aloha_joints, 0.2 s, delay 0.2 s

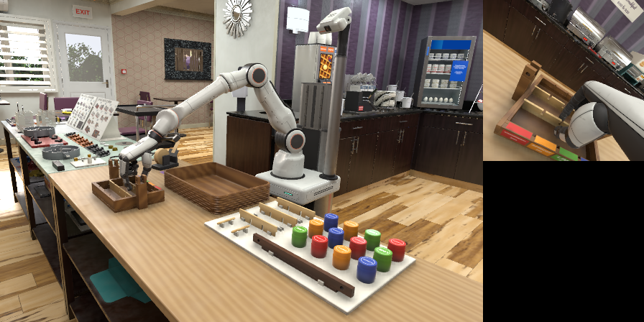R joints 20 29 93 21 21 -39, 761 -203 823, 9 -2 -100, 98 -15 10, 4, tips 22 48 177, 23 86 178, 10 62 96, -15 58 85, -31 57 77. Torso joints 374. Base. Camera 1314 938 1248, -68 -69 -25, -72 70 3
[0.353, 0.511, 1.616, 0.361, 0.360, -0.676, 0.03, 0.022, 0.048, 0.177, 0.023, 0.086, 0.178, 0.010, 0.062, 0.096, -0.015, 0.058, 0.085, -0.031, 0.057, 0.077, 0.374, 0.000, 0.000, 0.000]

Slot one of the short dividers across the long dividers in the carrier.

[0.347, 0.462, 1.592, 0.251, 0.435, -0.597, 0.03, 0.022, 0.048, 0.177, 0.023, 0.085, 0.178, 0.008, 0.062, 0.105, -0.014, 0.057, 0.093, -0.030, 0.056, 0.083, 0.375, 0.000, 0.000, 0.000]
